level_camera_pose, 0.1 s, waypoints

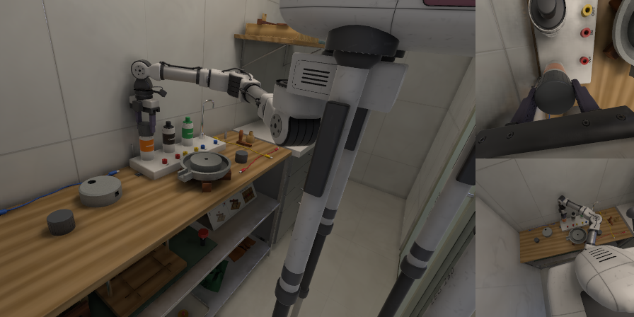R -337 350 957, 0 100 0, 89 0 -46, 59. Base. Camera 1325, 4 43 90, 100 -10 0
R416588489500600500589500454059 B500500500

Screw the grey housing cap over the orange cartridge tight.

R415588489500600500589500455069
